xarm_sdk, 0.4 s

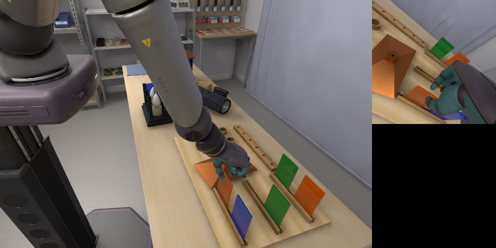R 517 -101 137, 0 0 -100, 97 23 0, 6, tips 15 32 124, 15 62 125, 6 44 75, -10 40 66, -21 40 60. Base. Camera 367 -487 578, 7 82 -56, 100 -8 1
arm.set_servo_cartesian([516.8, -101.4, 136.8, -179.9, 0.0, 103.4])
arm.set_gripper_position(57)
arm.move_thumb(15.4, 31.5, 124.3)
arm.move_index(15.4, 62.3, 125.1)
arm.move_middle(6.4, 43.5, 74.5)
arm.move_ring(-9.9, 40.3, 66.2)
arm.move_little(-21.2, 39.6, 59.7)
base.move(0.0, 0.0, 0.0)

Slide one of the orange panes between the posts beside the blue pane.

arm.set_servo_cartesian([516.0, -100.9, 120.5, -179.9, 0.0, 103.3])
arm.set_gripper_position(54)
arm.move_thumb(15.5, 31.6, 124.3)
arm.move_index(15.5, 62.5, 125.8)
arm.move_middle(6.4, 43.6, 74.7)
arm.move_ring(-9.9, 39.9, 65.8)
arm.move_little(-21.4, 39.9, 58.8)
base.move(-0.1, 0.0, 0.0)
